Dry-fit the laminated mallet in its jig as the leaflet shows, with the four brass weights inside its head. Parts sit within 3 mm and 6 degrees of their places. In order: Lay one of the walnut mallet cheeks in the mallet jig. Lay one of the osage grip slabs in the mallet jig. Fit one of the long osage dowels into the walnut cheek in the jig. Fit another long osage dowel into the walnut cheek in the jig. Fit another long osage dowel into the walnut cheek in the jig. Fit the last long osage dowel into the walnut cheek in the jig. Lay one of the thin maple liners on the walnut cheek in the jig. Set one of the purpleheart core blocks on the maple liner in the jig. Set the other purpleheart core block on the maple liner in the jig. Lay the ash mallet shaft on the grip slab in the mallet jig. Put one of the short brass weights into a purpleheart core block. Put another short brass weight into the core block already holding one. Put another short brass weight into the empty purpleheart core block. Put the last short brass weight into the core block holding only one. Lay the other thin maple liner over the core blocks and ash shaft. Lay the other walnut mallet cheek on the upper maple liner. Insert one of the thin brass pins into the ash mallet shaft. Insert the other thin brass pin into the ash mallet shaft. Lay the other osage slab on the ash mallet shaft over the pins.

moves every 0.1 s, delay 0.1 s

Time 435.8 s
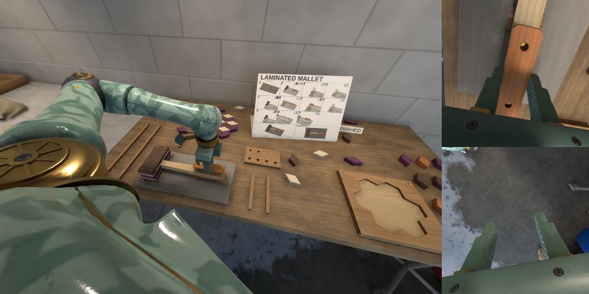C546 R630606219500600500567500574048e612538150 L489620338501600500522500598031e419548339

hold
hold
L500500500
hold
L500500500
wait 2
L501506500
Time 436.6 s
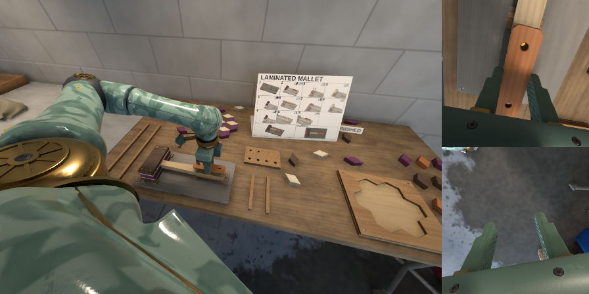C546 R630606219500600500567500574048e612538150 L490620338501600500522500598031e419548340

L501512499
L500513499
L500511500
L500506500
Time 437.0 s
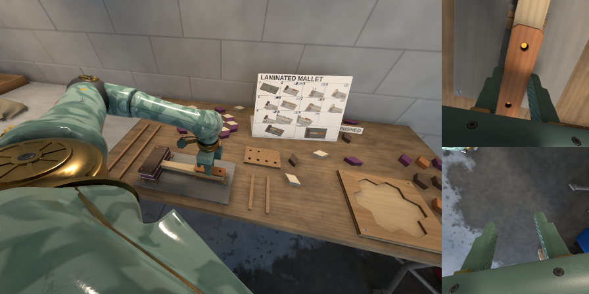C546 R630606219500600500567500574048e612538150 L490625338501600500522500598031e420550340

hold
hold
L499502499499500500517
hold
hold
